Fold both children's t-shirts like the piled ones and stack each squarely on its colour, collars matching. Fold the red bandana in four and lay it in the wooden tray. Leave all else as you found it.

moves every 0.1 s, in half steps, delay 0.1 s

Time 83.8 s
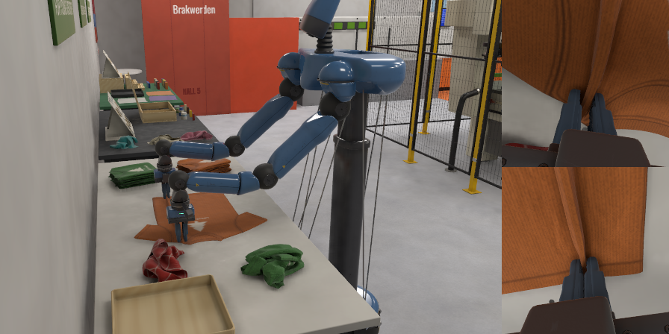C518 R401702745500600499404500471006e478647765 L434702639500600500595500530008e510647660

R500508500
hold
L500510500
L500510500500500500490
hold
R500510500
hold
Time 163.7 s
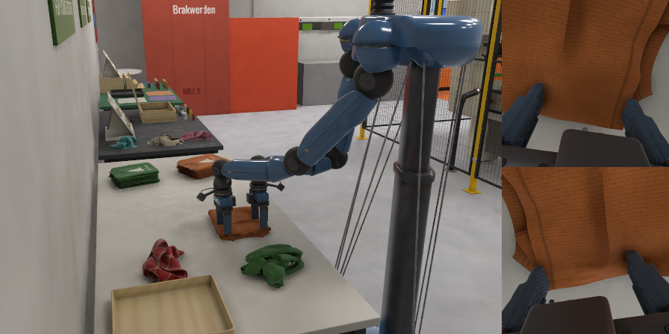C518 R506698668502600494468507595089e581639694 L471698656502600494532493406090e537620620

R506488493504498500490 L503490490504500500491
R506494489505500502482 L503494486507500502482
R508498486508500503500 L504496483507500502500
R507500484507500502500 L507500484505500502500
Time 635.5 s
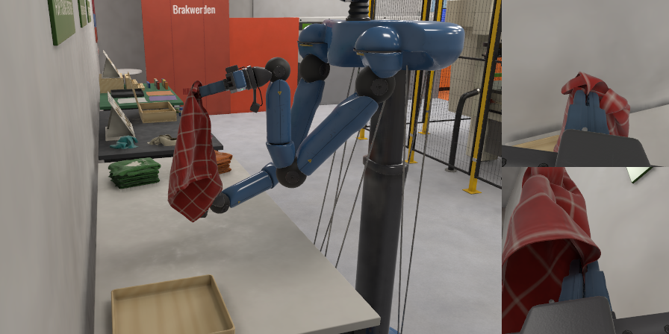C518 R450621602467426441413500549006e531638680 L461558592404526492498525597002e529622597

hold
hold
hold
R500498500501500502500 L500500500503498501500
R501498502503500503500
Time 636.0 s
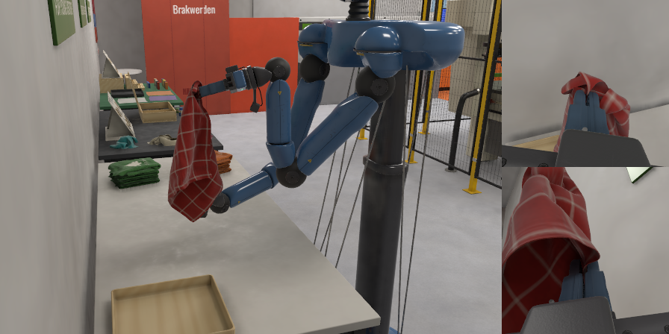C518 R450621602467426441413500549006e531638680 L461558592404526492498525597002e529622597

R500498504506502504500 L499502503505500502500
R499500509507504506500 L497502503510500503500
R500498511511506511500 L497504503512498504500
R499498513513508512500 L497506503514498503500
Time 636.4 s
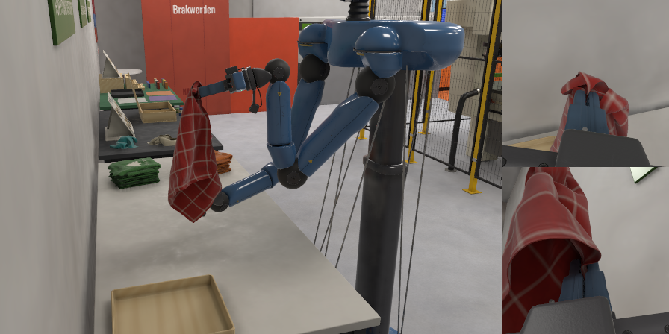C518 R450620603469427439413495550006e531638681 L460558593403525492497520598002e530623597

R498498518518510514500 L495506504517500506500
R499498520521510515500 L493506503520500507500
R498498522522512517500 L493506503523498508500
R497498525522514519500 L491506504524498508500
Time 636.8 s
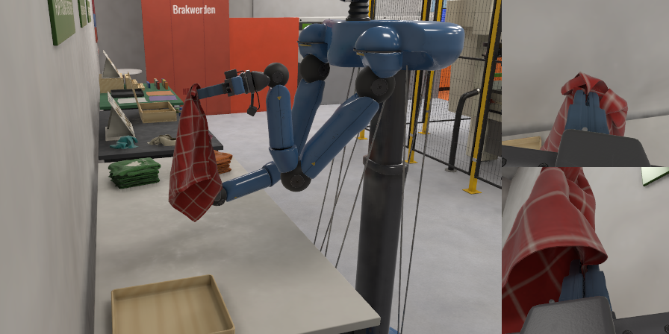C518 R449620607472432432418479554006e533640685 L459560593403522495496507600002e533625596

R499498524523516521500 L491508504526498507500
R499498524525516520500 L490508502526498507500
R497498527525516520500 L490508502526498507500
R497496527525516520500 L492508501528498506500
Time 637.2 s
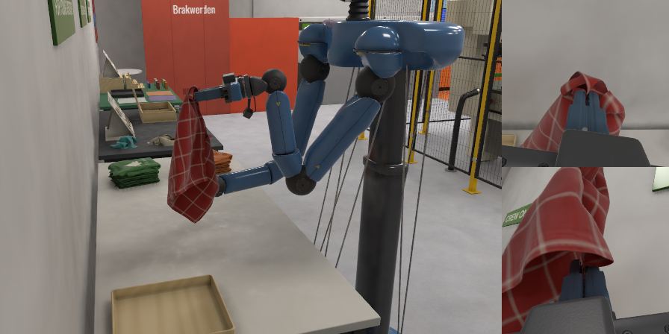C518 R449620612473441423430457557006e536641690 L457562594402517497495488599002e537628596

R499496526523516521500 L492508501528500506500
R500496528523518521500 L489510500527500504500
R500496528525518520500 L489510500527500504500
R500494528525518520500 L490510502527500504500
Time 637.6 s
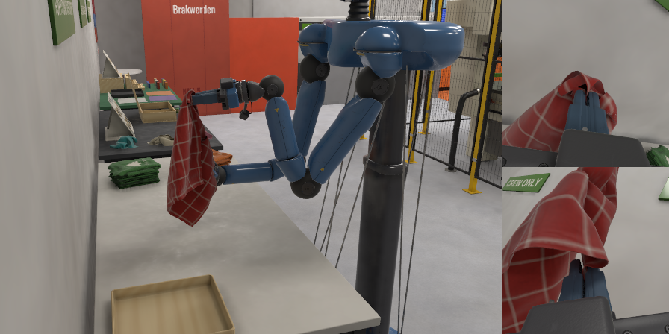C518 R448619618471452417446437555006e540642693 L454564594401513499495467594002e541630595

R498494529525518520500 L492510501527500504500
R498494529525520520500 L491510499527498503500
R499494526523518521500 L489512500529498502500
R500494528523518521500 L489514500529500502500
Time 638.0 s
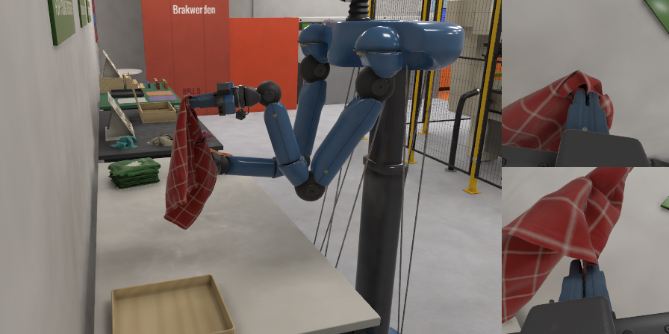C518 R448618624466464413464420548006e545643696 L452566594401511501495448585002e544632595

R500494528524518518500 L489512500529500502500
R500492528524518518500 L489512500529500502500
R499490526525518520500 L489514500528500500500
R500492528525518520500 L489514500530500499500
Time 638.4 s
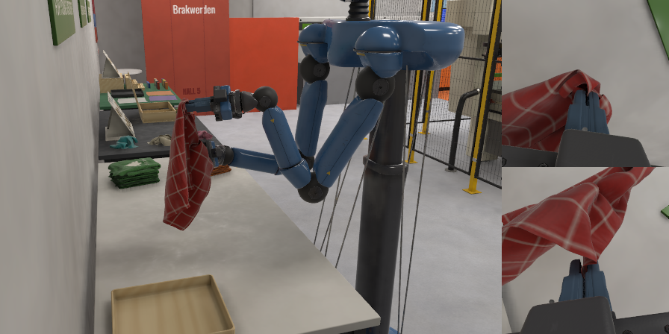C518 R448617630459474413483408535006e549644698 L449569594400509503496430572002e546634594

R500492528524518518500 L490514502530500499500
R499490526526518518500 L488516502530500499500
R499488526526516518500 L489514500530500499500
R499490526526516518500 L489516500529502497500
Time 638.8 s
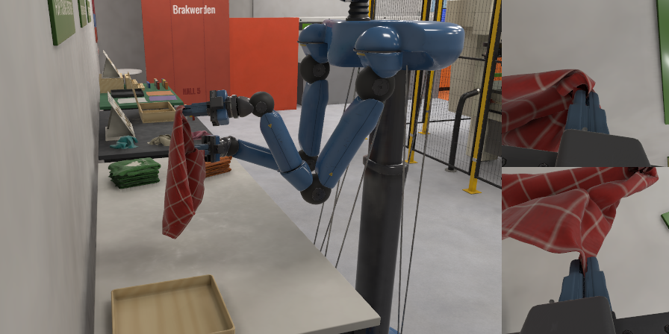C518 R448615636450485415501401517006e553644699 L447572594401509505496416554002e548635594

R499490526526516518500 L488516502529502497500
R499488526524516518500 L488516502529500497500
R500488523524516517500 L490518502531500497500
R500488523525516516500 L491518504530500495500
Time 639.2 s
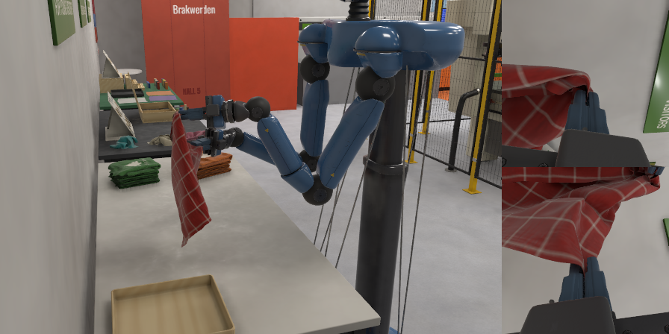C518 R447613642441493419516401497006e556644699 L444576595401509508494406534002e549635593

R500488523527514515500 L489516504530500495500
R499488524527514515500 L489518504530500495500
R499488524525514514500 L489518504529500493500
R500488523525514514500 L490518506529500493500
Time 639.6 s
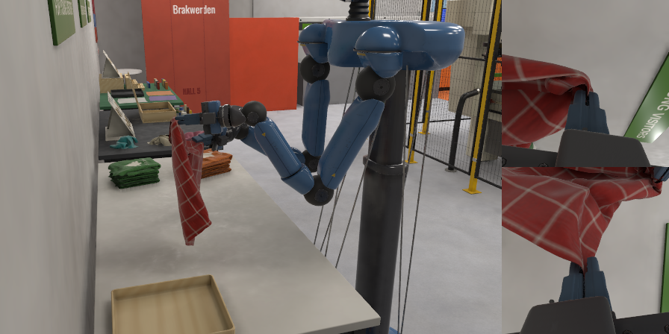C518 R447610647433502426526407475006e558644699 L442580595401511510490401511002e550636593

R500486522527514513500 L490518506529500493500
R500486522527514513500 L490518506529502491500
R498488522526514511500 L490518506529502491500
R499488520525512510500 L490518506529500491500
